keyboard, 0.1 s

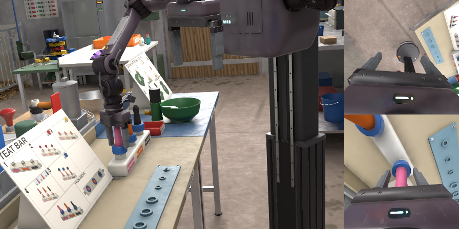R -240 530 1513, 0 100 0, 81 0 -59, 63. L 37 157 913, 0 100 0, -64 0 77, 110. Base. Camera 639, -3 28 96, 100 9 0

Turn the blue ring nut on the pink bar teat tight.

R> q6
